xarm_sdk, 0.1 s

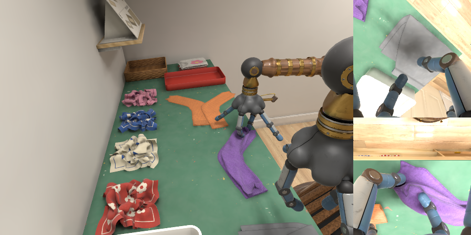R 466 -179 21, 5 5 -100, 69 72 7, 43, tips 0 -31 179, 146 0 158, 0 31 179, -144 0 160. L 517 360 228, 0 0 -100, -99 10 0, 35, tips 0 28 179, 146 0 157, 0 -27 178, -143 0 160. Base. Camera 769 649 644, -1 -85 -52, -99 7 -10
right.set_servo_cartesian([466.4, -179.3, 20.9, 176.0, 0.3, 136.0])
right.set_gripper_position(187)
right.move_thumb(0.0, -31.1, 178.5)
right.move_index(146.0, 0.0, 157.6)
right.move_middle(0.0, 31.5, 178.6)
right.move_ring(-143.8, 0.0, 159.6)
left.set_servo_cartesian([517.1, 360.4, 228.4, -179.8, -0.1, -95.9])
left.set_gripper_position(154)
left.move_thumb(0.0, 27.5, 179.0)
left.move_index(146.2, 0.0, 157.4)
left.move_middle(-0.2, -27.4, 178.4)
left.move_ring(-142.9, 0.2, 160.4)
base.move(0.0, 0.0, 0.0)

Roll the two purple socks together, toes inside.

right.set_servo_cartesian([466.4, -179.2, 19.4, 175.9, 0.3, 136.0])
right.set_gripper_position(183)
right.move_thumb(0.0, -29.4, 178.9)
right.move_index(145.5, 0.0, 157.9)
right.move_middle(0.0, 29.6, 178.6)
right.move_ring(-146.6, 0.0, 156.9)
left.set_servo_cartesian([517.2, 360.3, 228.4, -179.8, -0.2, -95.9])
left.move_thumb(0.0, 27.8, 178.3)
left.move_index(146.4, 0.0, 157.6)
left.move_middle(-0.3, -27.3, 178.5)
left.move_ring(-146.4, 0.2, 156.9)
